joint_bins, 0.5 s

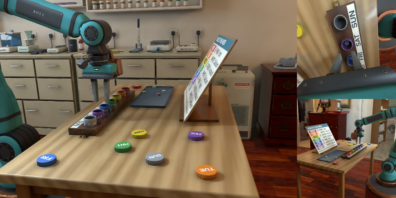R joints 19 -20 130 0 70 -89, 414 -123 844, 0 0 -100, -94 34 0, 30. Camera 488 -1068 1091, 9 96 -26, 99 -10 -3

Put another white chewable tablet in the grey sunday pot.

78 146 107 128 130 178 68
